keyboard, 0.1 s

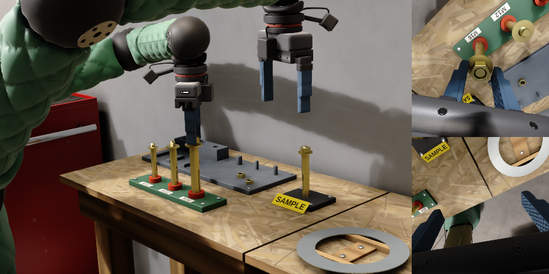R 129 256 1199, 0 100 0, 44 0 -90, 110. L -43 369 1400, 0 100 0, 19 0 98, 33. Camera 506, -1 26 97, 100 5 0

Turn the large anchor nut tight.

L> r1 w1 q12
